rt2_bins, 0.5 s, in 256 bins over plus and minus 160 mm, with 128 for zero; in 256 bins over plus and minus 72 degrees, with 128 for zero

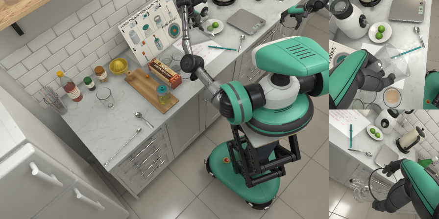R 431 -328 1132, 1 1 -100, 91 42 1, 73, tips 15 4 124, 23 93 126, 6 92 125, -10 43 56, -22 42 50. L 593 144 1145, -48 -11 -87, -80 46 38, 0, tips 31 -40 122, 21 -34 77, 6 -34 76, -12 -33 81, -42 -66 99. Base. Camera -498 570 2229, 52 -5 -85, -30 -95 -12

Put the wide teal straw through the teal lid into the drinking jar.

0 128 128 128 128 128 128 99 128 128 128 128 128 128 128 128 128 128 128 128 128 128 128 118 148 144 112 133 139 255 128 128 128 127 128 129 128 128 128 132 129 119 128 128 128 128 128 128
